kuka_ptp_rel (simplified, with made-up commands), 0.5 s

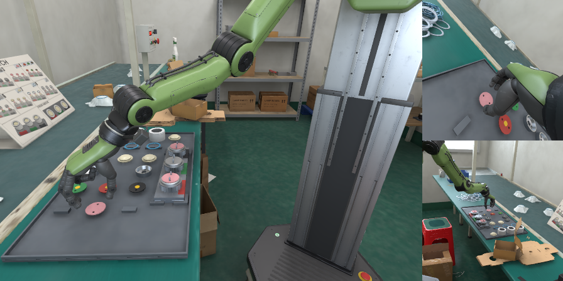R joints 29 19 48 -42 26, 615 -400 808, 2 -3 -100, 86 -50 3, 47, tips 15 16 124, 24 78 125, 6 78 126, -10 40 66. Torso joints 807. Base. Camera 819 56 1150, -74 -52 -43, -58 81 1

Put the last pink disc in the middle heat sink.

PTP_REL {A1 1.29, A2 -0.36, A3 -4.63, A4 3.53, A5 0.23}
GRIP(47.4)
